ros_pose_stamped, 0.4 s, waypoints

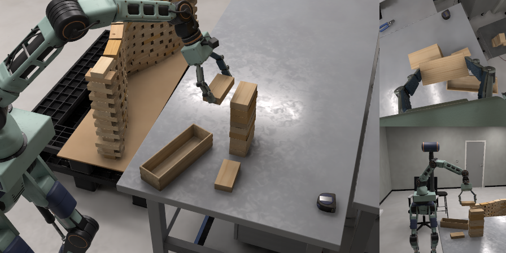R 584 417 289, 48 -3 -87, -9 -100 -2, 119. Camera 971 -830 1306, -27 69 -67, 94 35 -3
pose: {position: {x: 0.5836, y: 0.4170, z: 0.2890}, orientation: {x: 0.967, y: -0.046, z: 0.250, w: 0.003}}
gripper: {position: 0.1189}

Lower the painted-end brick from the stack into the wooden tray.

pose: {position: {x: 0.4930, y: 0.3392, z: 0.2035}, orientation: {x: 0.963, y: -0.113, z: 0.243, w: 0.023}}
gripper: {position: 0.1080}
